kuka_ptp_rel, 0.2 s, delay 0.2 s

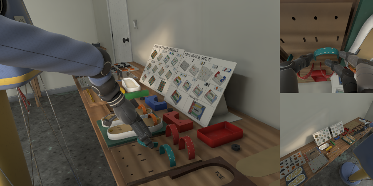R joints 78 73 -108 128 -39 -32 27, 618 -347 42, 45 18 -88, -21 97 9, 54, tips 0 -50 176, 15 47 179, -15 5 177. Torso joints 784. Base. Camera 589 -1138 474, 3 95 -32, 99 -6 -9

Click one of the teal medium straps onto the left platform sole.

PTP_REL {A1 2.29, A2 -3.67, A3 0.48, A4 -2.74, A5 -8.94, A6 6.53, A7 5.34}
GRIP(38.8)
